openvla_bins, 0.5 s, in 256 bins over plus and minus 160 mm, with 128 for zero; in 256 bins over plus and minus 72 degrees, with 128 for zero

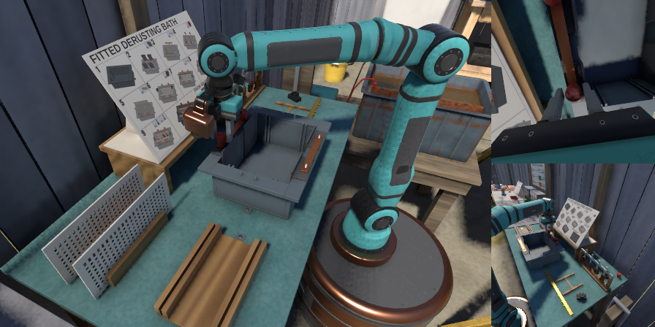R -66 -78 836, 0 76 65, 93 25 -29, 37. Base. Camera 639, 0 -76 -65

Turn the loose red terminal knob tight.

128 128 128 128 61 71 85 128 128 128
